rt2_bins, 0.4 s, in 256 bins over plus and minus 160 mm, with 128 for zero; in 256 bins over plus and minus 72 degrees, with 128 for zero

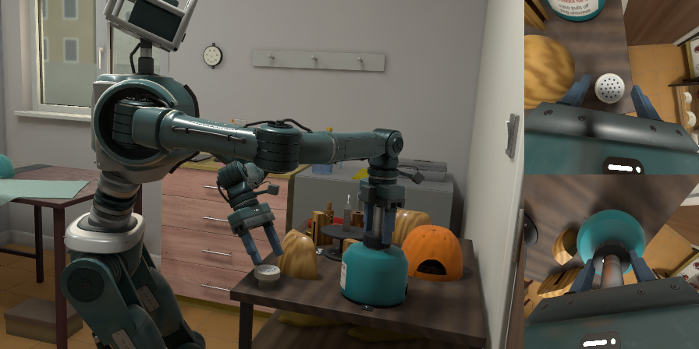R 585 -190 948, 0 -1 -100, 36 -93 1, 60. L 341 -145 874, 43 -36 -83, -65 -76 0, 73. Base. Camera 256 -1330 1284, 5 98 -18, 100 -4 5

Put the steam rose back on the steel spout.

0 128 128 127 128 127 73 138 131 125 99 128 128 128 85 128 128 128
